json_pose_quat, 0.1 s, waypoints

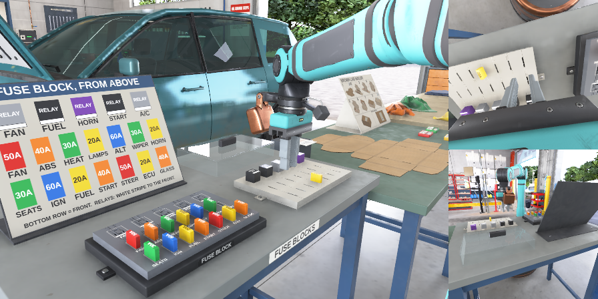R 411 -362 91, 0 1 -100, 19 98 1, 24. Camera 123 389 354, 51 -81 -28, -85 -53 1
{"arm": {"position": [0.411, -0.362, 0.091], "rotation": [0.001, 0.093, 0.996, 0.004], "gripper": 0.024}}

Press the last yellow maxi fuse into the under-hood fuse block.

{"arm": {"position": [0.393, -0.409, 0.089], "rotation": [0.002, 0.087, 0.996, 0.000]}}
